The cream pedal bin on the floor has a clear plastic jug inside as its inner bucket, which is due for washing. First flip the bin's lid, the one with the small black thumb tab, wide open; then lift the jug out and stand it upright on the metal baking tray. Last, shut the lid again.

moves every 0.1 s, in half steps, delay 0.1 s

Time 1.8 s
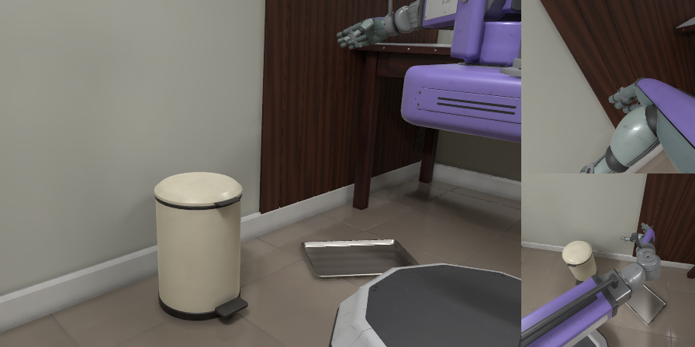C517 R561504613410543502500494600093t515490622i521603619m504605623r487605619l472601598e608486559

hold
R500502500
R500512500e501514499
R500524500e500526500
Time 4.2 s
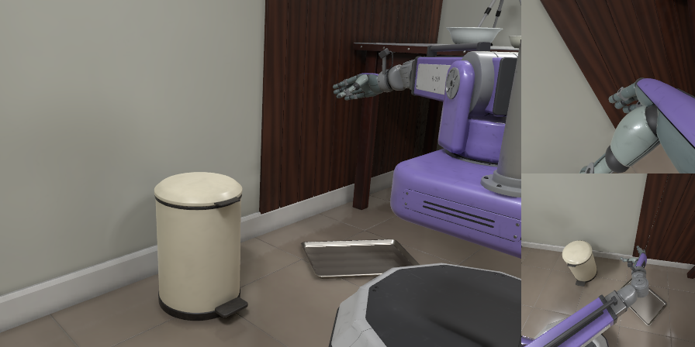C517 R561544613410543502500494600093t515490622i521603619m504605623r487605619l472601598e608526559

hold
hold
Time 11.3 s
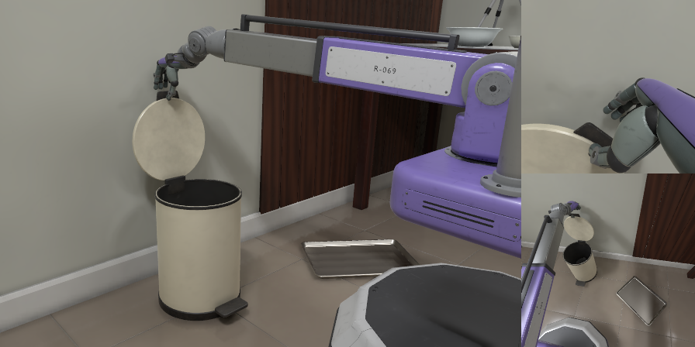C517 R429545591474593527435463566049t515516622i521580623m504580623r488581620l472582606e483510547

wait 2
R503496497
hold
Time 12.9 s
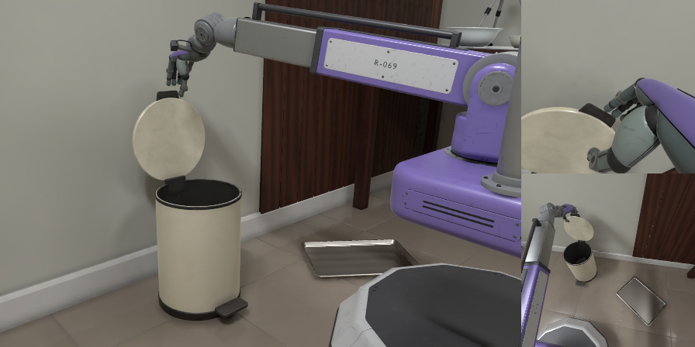C517 R442541577481596521448472580058t515511622i521584623m504584623r488585620l472586605e490503533

R535566476479534493500
R530580482479534493500
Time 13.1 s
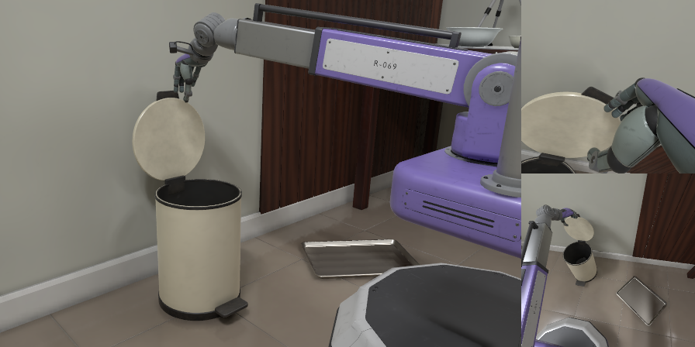C517 R447545573485598516458479588058t515511622i521584623m504584623r488585620l472586605e490505529

R525590489480534492500
R524592493480536492500
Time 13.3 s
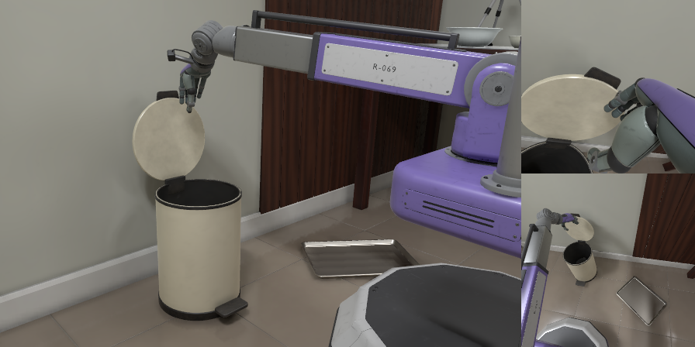C517 R450553571489599511468486594058t515511622i521584623m504584623r488585620l472586605e489510528

R524594493480536492500
R524594493479534493500
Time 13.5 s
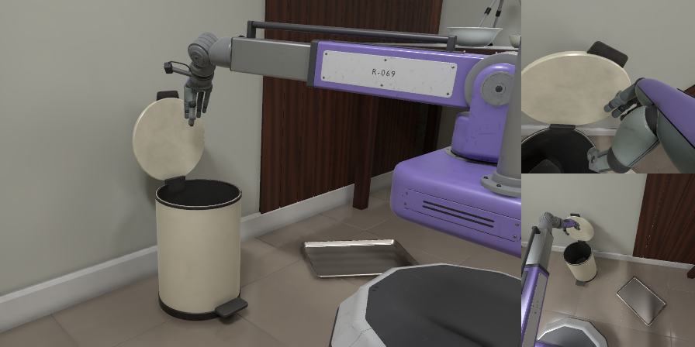C517 R452563570492600505479493598058t515511622i521584623m504584623r488585620l472586605e487516528

R524600493480532494500
R523606494482532493500
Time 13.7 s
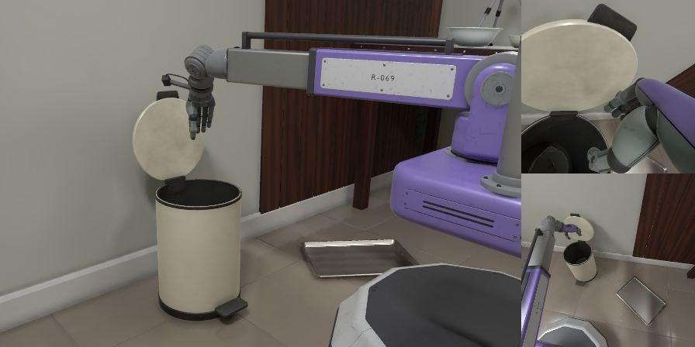C517 R454572569495600499491501600058t515511622i521584623m504584623r488585620l472586605e485522530

R520612494484528493500
R516612496487522496500
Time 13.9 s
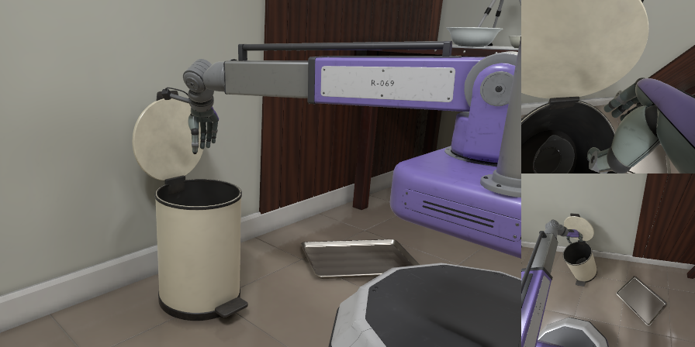C517 R457584568496600493503507600058t515511622i521584623m504584623r488585620l472586605e483530531

R511610497492514497500
R507602499494508497500
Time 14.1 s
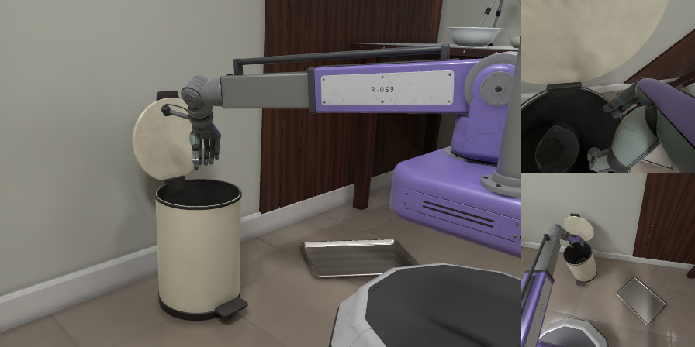C517 R458595568497599488511512599058t515511622i521584623m504584623r488585620l472586605e482539533

R503580500
R503554500
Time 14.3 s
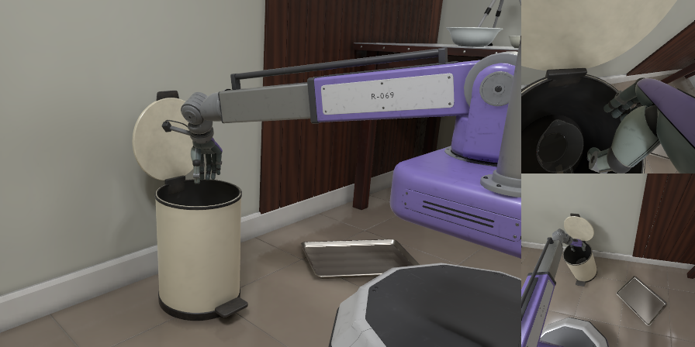C517 R459606567498599486514514598058t515511622i521584623m504584623r488585620l472586605e481548534

R501526499
hold
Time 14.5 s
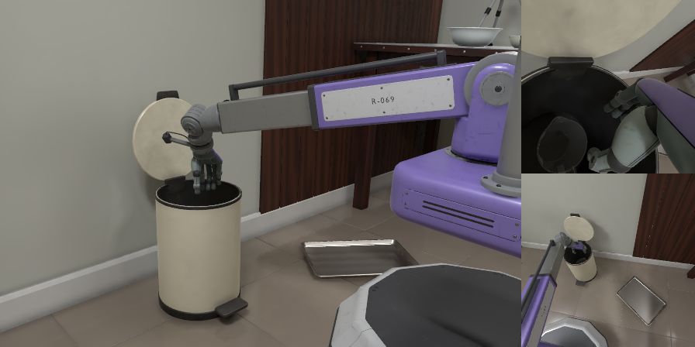C517 R459612567498599486515514598058t515511622i521584623m504584623r488585620l472586605e481553534

hold
hold
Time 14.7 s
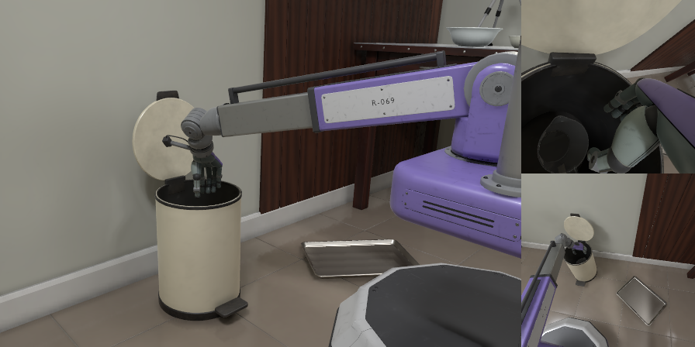C517 R459614567498599486515514598058t515511622i521584623m504584623r488585620l472586605e481554534

R501516501
R504536504
R504564507
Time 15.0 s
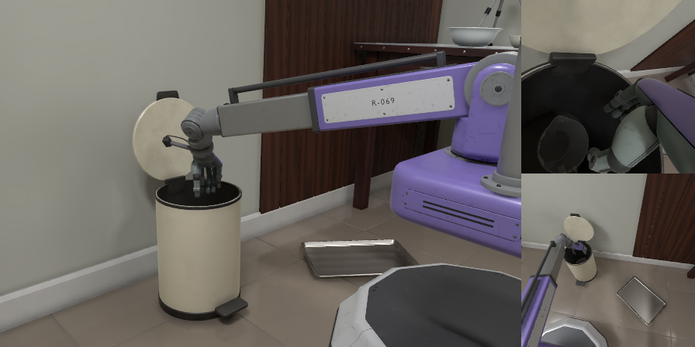C517 R459615567498599486515514598058t515511622i521584623m504584623r488585620l472586605e481555534

R506580508
R507594510
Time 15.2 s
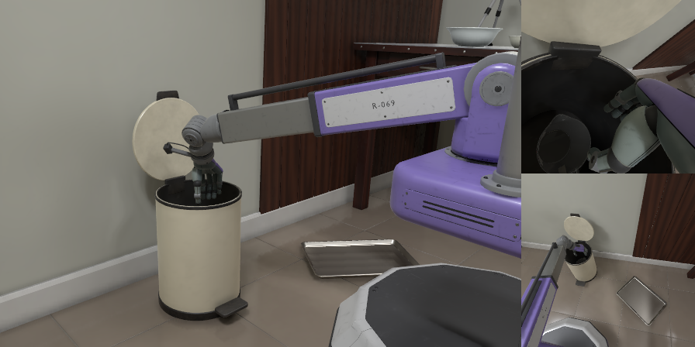C517 R460621568498599486515514598058t515511622i521584623m504584623r488585620l472586605e481560535

R507596513
R506590514
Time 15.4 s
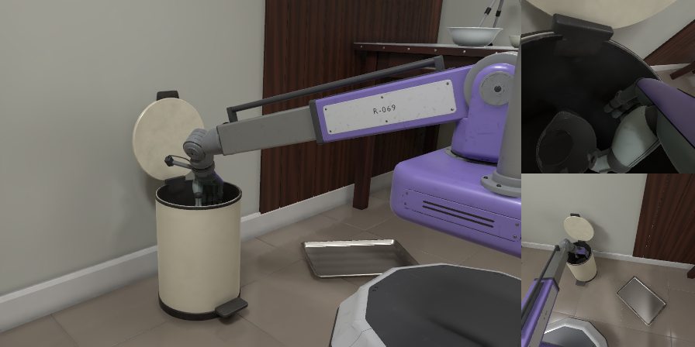C517 R460630569498599486515514598058t515511622i521584623m504584623r488585620l472586605e481569536

R507582516
R506564511
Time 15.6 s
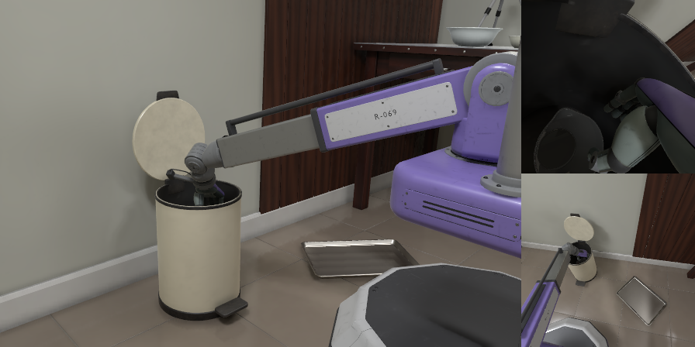C517 R461640570499599486515514598058t515511622i521584623m504584623r488585620l472586605e481577537

R506546508
R501522504
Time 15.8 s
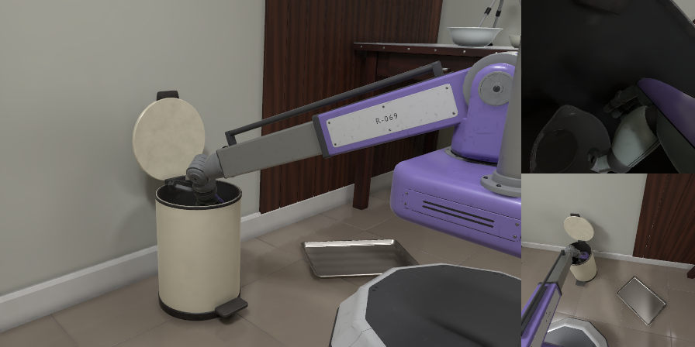C517 R461647572498599486515514598058t515511622i521584623m504584623r488585620l472586605e481584538

hold
hold
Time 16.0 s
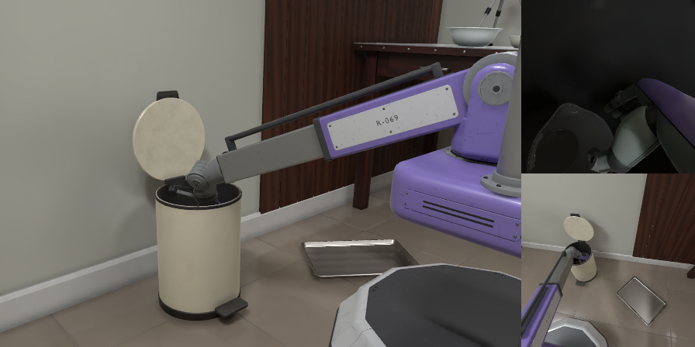C517 R461651572498599486515514598058t515511622i521584623m504584623r488585620l472586605e481587539

hold
R501510501t500503500i500499500m500496500r500497500l500497501
R503522503t500505500i500497500m500495500r500496500l500496501
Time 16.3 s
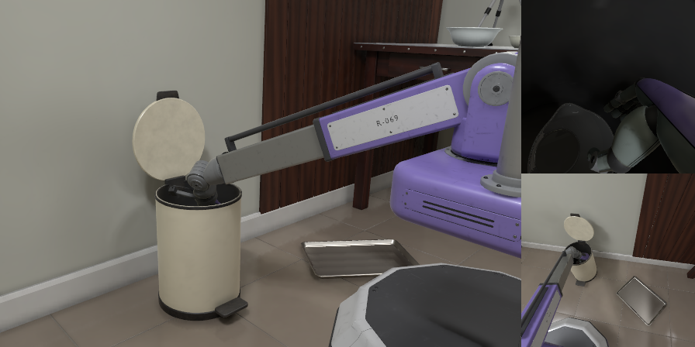C517 R461651572498599486515514598058t515511622i521584623m504584623r488585620l472586605e481587539

R501534504m500495500r500496500l500495501
R501534504m500495500r500495500l500496501
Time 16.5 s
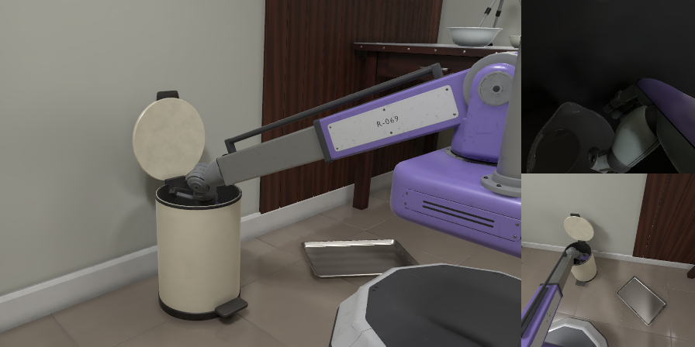C517 R462653572498599486515514598054t515513622i521583623m504581623r488583620l472583606e481589539

R501530504i500498500m500495500r500495500
R501524504t500501500i500498500m500495500r500495500
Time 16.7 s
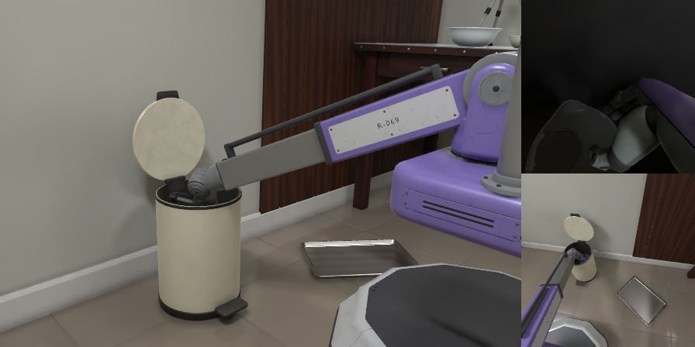C517 R462657573498599486515514598049t515516622i521581623m504579623r488580620l472581607e481592540

R500514503t500502500m500495500r500495500l500496501
R501506504t500503500i500498500m500495500r500494500l500495501
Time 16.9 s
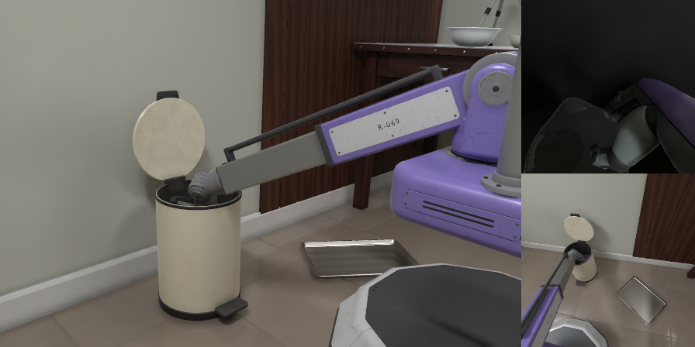C517 R462659573498599486515514598046t515516622i521580623m504575623r488577620l472580607e481595540

Rt500503500i500498500m500495500r500494500l500495501
R501498504t500503500i500498500m500495500r500494500l500494500
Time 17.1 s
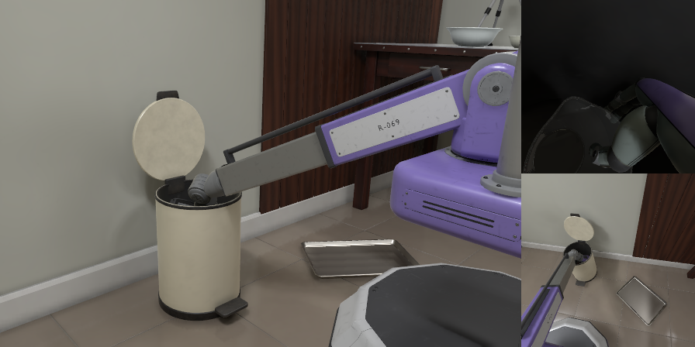C517 R462661574498599486515514598043t515517622i521579623m504572623r488574620l472577607e481596541

R501498504t500504500i500497500m500495500r500494500
R503498506t500505500i500494500m500495500r500494500l500496500
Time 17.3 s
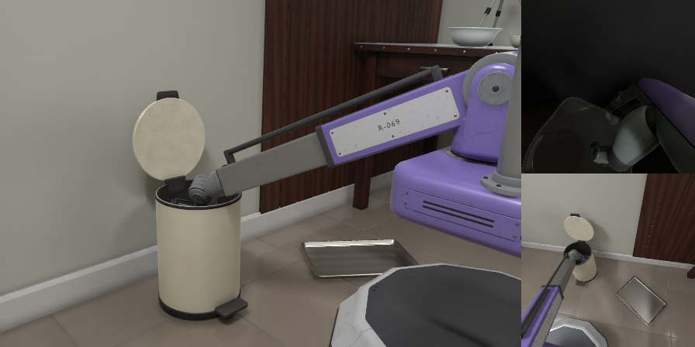C517 R462661574498599486515514598039t515519622i521578623m504569623r488570620l472574608e481596541

Rt500505500i500492500m500495500r500494500l500494500
R501498504t500505500i500492500m500495500r500494500l500494500
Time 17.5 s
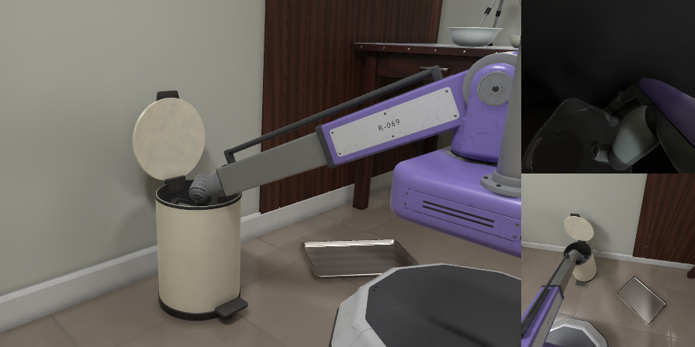C517 R462661575498599486515514598034t515522622i521575623m504566623r488566620l472571608e481596541

R501498504t499505500i500492500m500495500r500494500l500494500
Rt499505500i500493500m500495500r500494500l500496500
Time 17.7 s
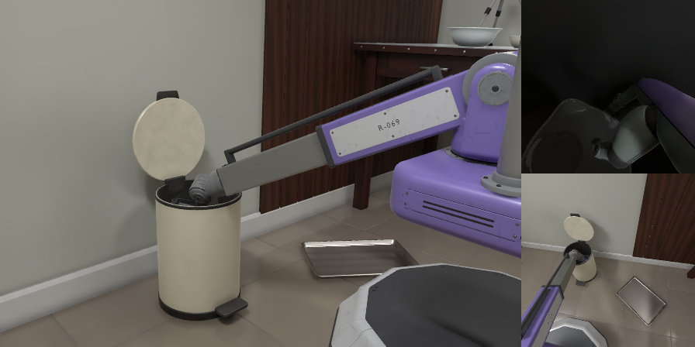C517 R462661575498599486515514598027t516524622i521570623m504563623r488563620l472567608e481596542

R503496503t500505500i500493499m500495500r500494500l500496500
Rt500505500i500493499m500495500r500494500l500496500
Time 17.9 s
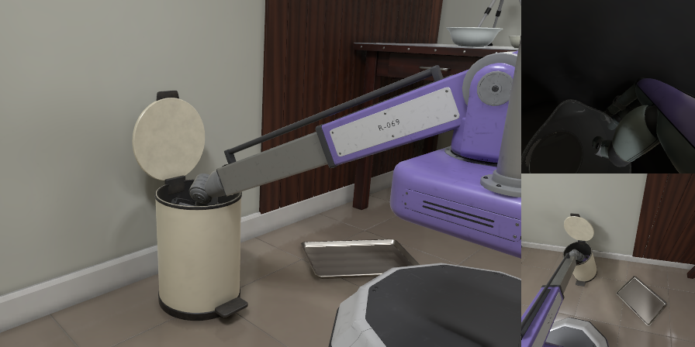C517 R462661575498599486515514598020t515527622i521565623m504560623r488559620l472564608e481596542

Rt500506500m500494500r500494500l500496500
R501498501t500506500m500494500l500496500
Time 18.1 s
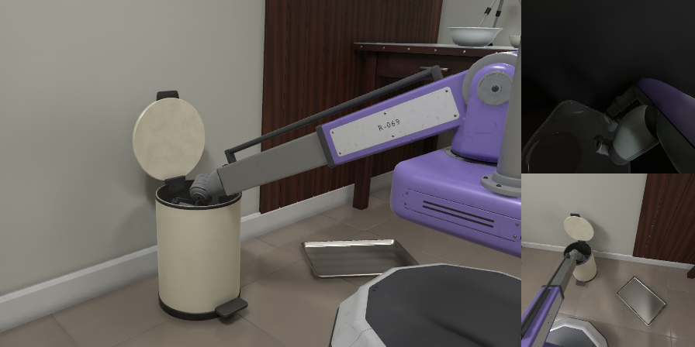C517 R462661576498599486515514598014t515530622i521561622m504558623r488555620l472562608e482596542

Rt500506500i500497500m500500499l500496500
Rt500506500i500496499l501496499
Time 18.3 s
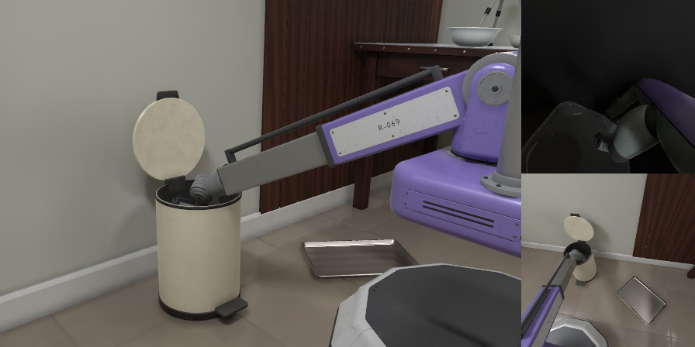C517 R463661576498599486515514598008t515534622i521559622m504554624r488552620l472559608e482596542

R500500500t500506500i500495499l501496499
Rt500506500i500496499m500501500
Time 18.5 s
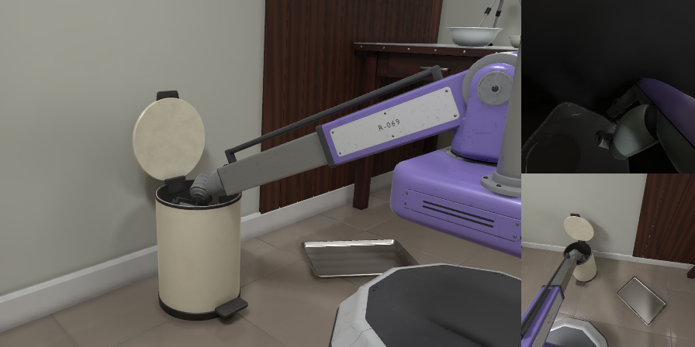C517 R463661576498599486515514598004t515537622i521557622m504555623r488551620l472557607e482596542

Rt500502499i500501500l500499500
Rt502515493i499493498m500496499l500499500
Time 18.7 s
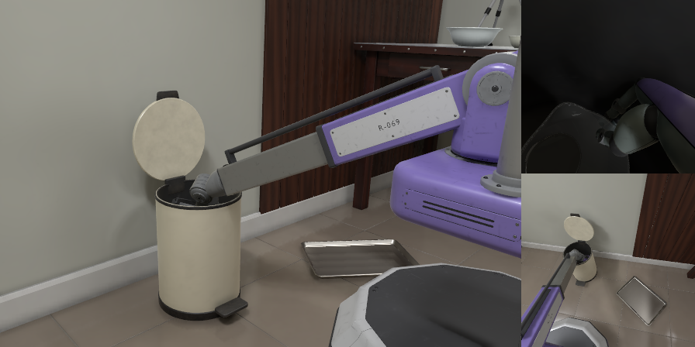C517 R463661576498599486515514598001t515539623i521555621m504556622r488551620l473554607e482596542

Rt504529483i499485494m500492496
Rt506536476i498478490m501489494
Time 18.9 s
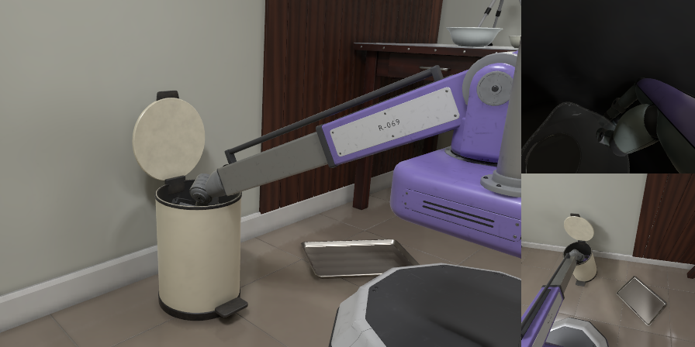C517 R463661576498599486515514598000t515541622i521556621m504555622r488551620l473554607e482596542

Rt505533478i498477490
Rm501490495r500499500l500499500
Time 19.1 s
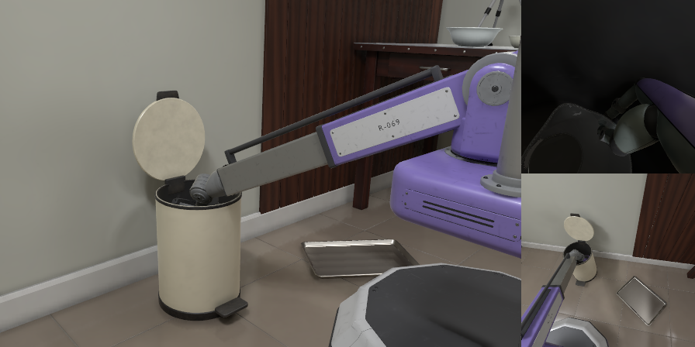C517 R463661576498599486515514598000t516544621i522555621m504554622r488551620l473554607e482596542

Rm500489495
hold
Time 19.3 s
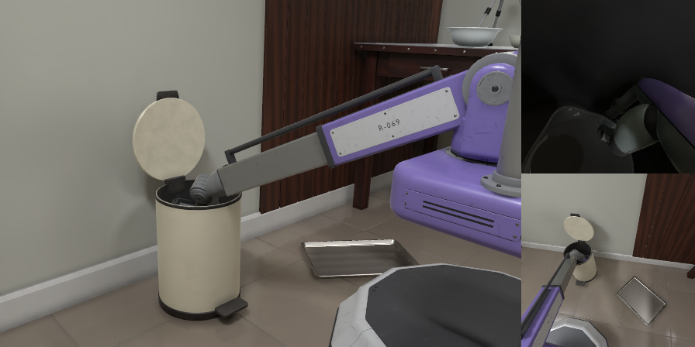C517 R463661576498599486515514598000t516544621i522555621m505554622r488551620l473553607e482596542

hold
R500498503
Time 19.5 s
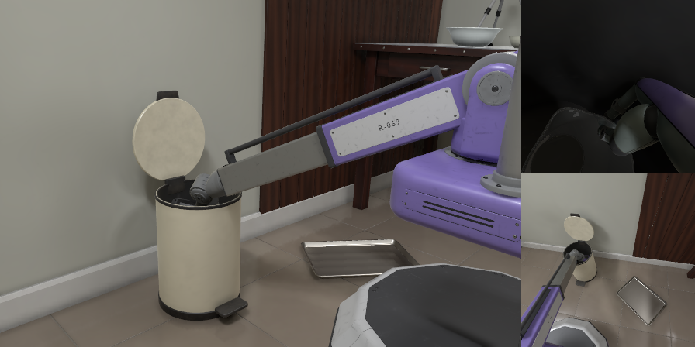C517 R463661576498599486515514598000t515544621i522555621m504554622r488551620l473553607e482596542

hold
hold
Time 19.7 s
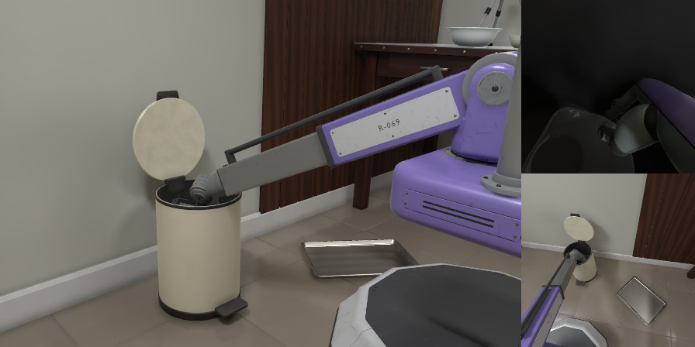C517 R463661576498599486515514598000t515543621i522555621m504554622r488551620l473553607e482596542

hold
R497478500499500501500
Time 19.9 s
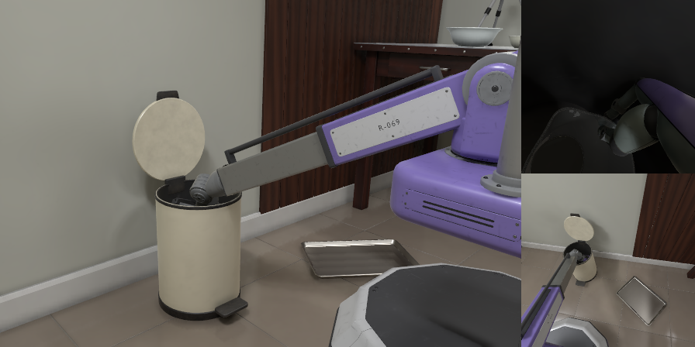C517 R462661576498599486515514598000t515543621i522554621m504554622r488551620l473553607e482596543

R496454499496500501500
R492424500493500501500
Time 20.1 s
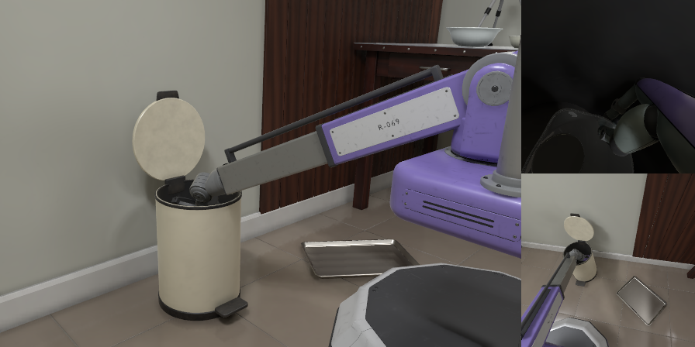C517 R462659576498599486515515598000t515543621i522554621m504554622r488551620l473553607e481595543

R492404500490498501500
R492384500492500503500
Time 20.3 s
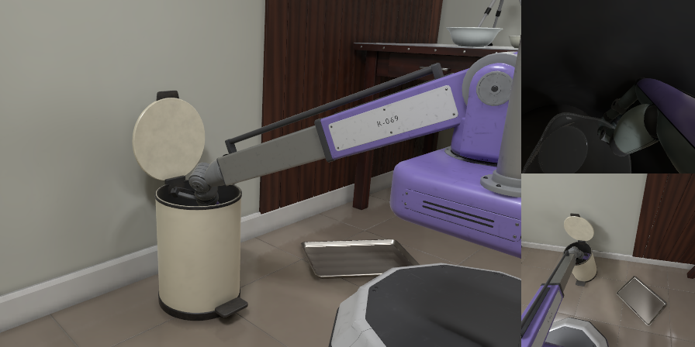C517 R461651576498599483514517597000t515543621i522554621m504554622r488551620l473553607e481589543

R496376499493500501500
R497372500
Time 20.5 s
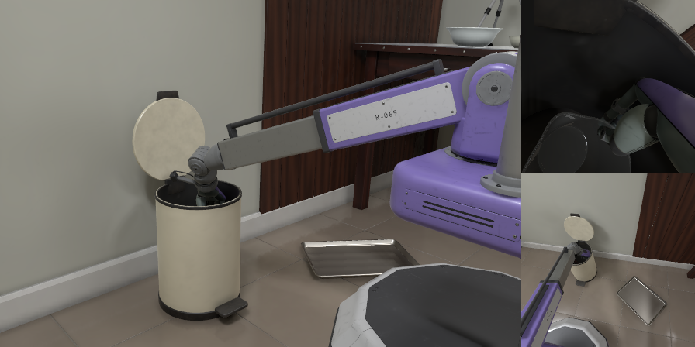C517 R460639576497598481514520597000t515543621i522554621m504554622r488551620l473553607e481579544

R500372500
R500368500t506534478m501488494
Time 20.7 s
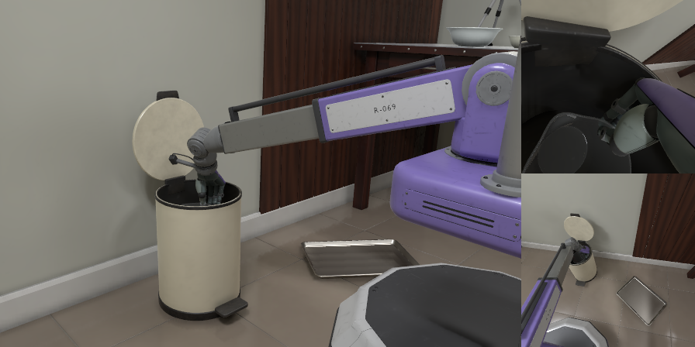C517 R460627576497598480514521597000t515543621i522554621m504554622r488551620l473553607e481568545

R500370500
R500372500
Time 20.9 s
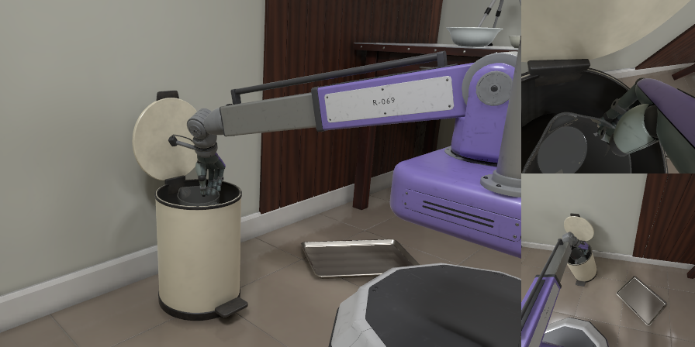C517 R460614576497598480514521597000t515543621i522554621m504554622r488551620l473553607e482556544

R500370500
R500370500
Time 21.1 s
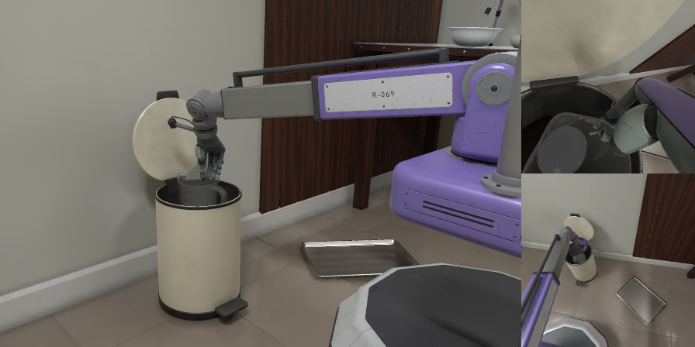C517 R460601576497598480514520597000t515543621i522554621m505554622r488551620l473553607e482545544

R503370500
R510372504
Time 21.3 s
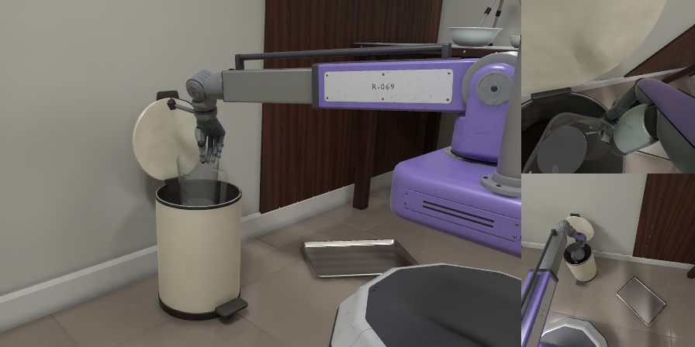C517 R460588576497598480514521597000t515543621i522554621m505554622r488551620l473553607e482534544

R524378510499504501500
R555404524496510501500
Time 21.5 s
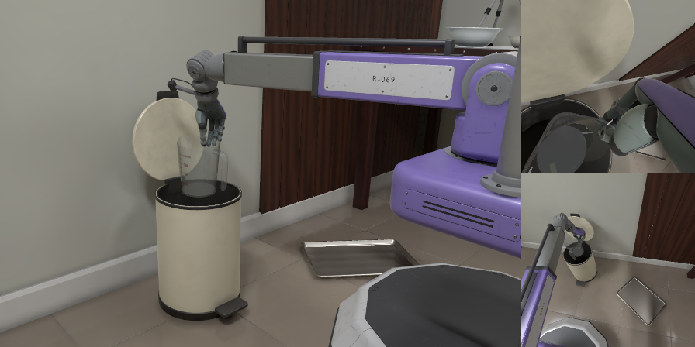C517 R461576576497598480514521597000t515543621i522554621m505554622r488551620l473553607e483523544

R586436535493514501500
R609468547493518501500
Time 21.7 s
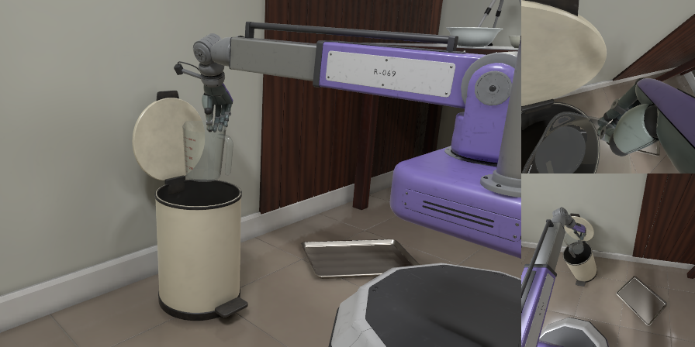C517 R467567579496598478518522596000t515543621i522554621m505554622r488551620l473553607e486514546

R617486549492520503500
R619498551492520503500
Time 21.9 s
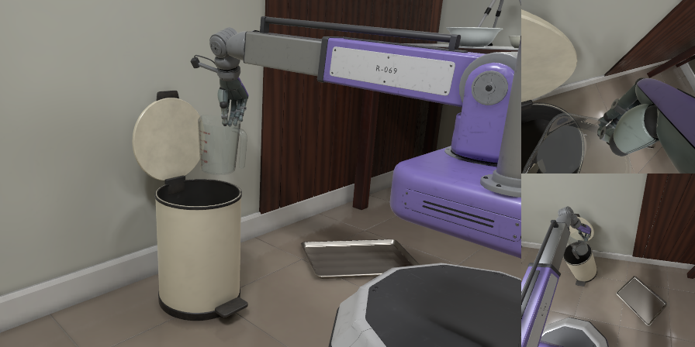C517 R478565583493597476524524594000t515543621i522554621m505554622r488551620l473553607e495511550

R622498551493520501500t507533478m500488493
R622500551493520501500
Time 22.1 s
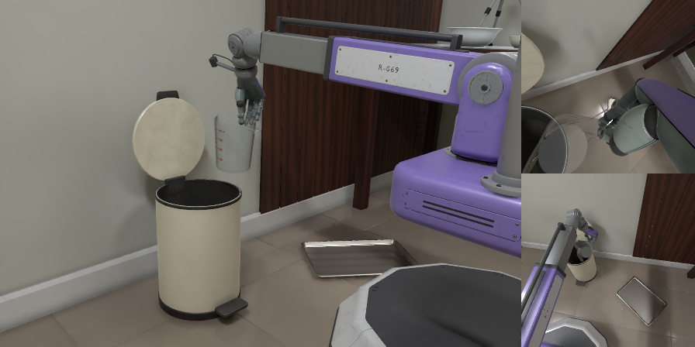C517 R490565588490596474530528591000t515543621i522554621m505554622r488551620l473553607e506510556

R620502549493520501500
R617512549493520501500
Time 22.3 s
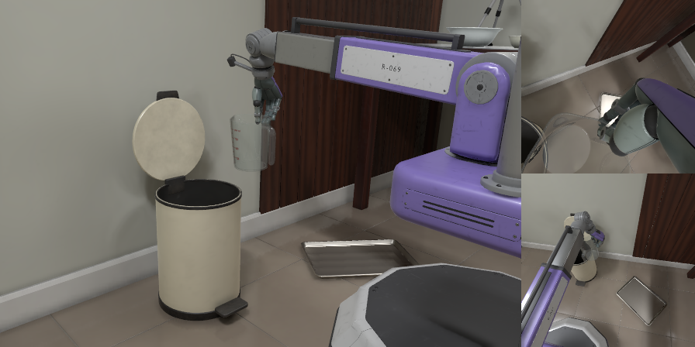C517 R502565593487595473536530588000t515542621i522554621m501553621r488550620l473553607e516510561

R616522548494518500500
R612536547496518501500
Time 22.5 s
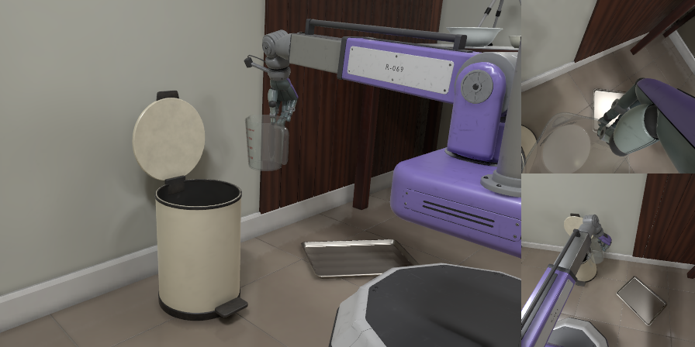C517 R514567598485595471542532585000t515542621i522554621m501553621r488550620l473553607e526511566

R608546545497518500500
R602560542499518499500
